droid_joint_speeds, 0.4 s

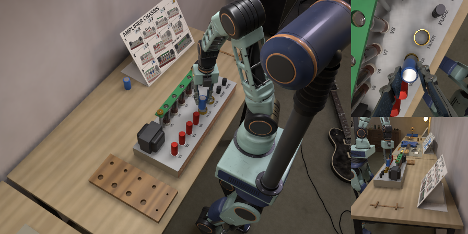R joints -15 16 -45 138 23 33 4, 311 -136 971, 0 1 -100, -79 -61 -1, 34. Torso joints 416. Base. Camera -76 718 2040, 32 -52 -79, -85 -52 0

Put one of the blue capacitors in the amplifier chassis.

[0.04, 0.02, 0.03, 0.01, 0.04, -0.02, -0.07, 0.81, 0.000, 0.000, 0.000, 0.000]
